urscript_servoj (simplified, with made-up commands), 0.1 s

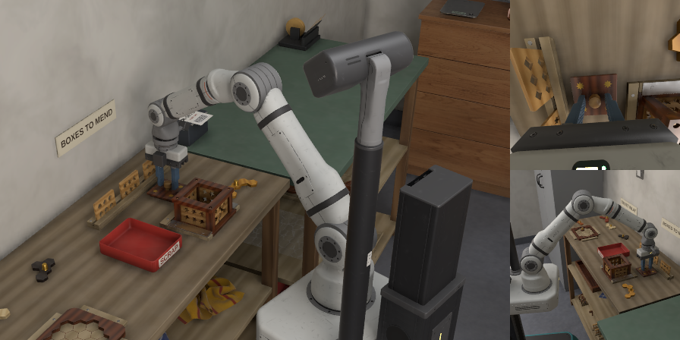R joints -1 39 85 0 56 73, 668 8 34, 1 1 -100, -96 -29 -1, 36. Torso joints 432. Base. Camera -743 1175 1167, 58 -63 -51, -73 -68 1
servoj([-0.0116, 0.6723, 1.4887, 0.0077, 0.9751, 1.2795])
rq_move(172)
set_torso([0.432])
set_base([0.000, 0.000, 0.0000])

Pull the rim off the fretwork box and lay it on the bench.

servoj([-0.0117, 0.6512, 1.4849, 0.0075, 0.9993, 1.2800])
set_base([0.000, 0.000, -0.0001])
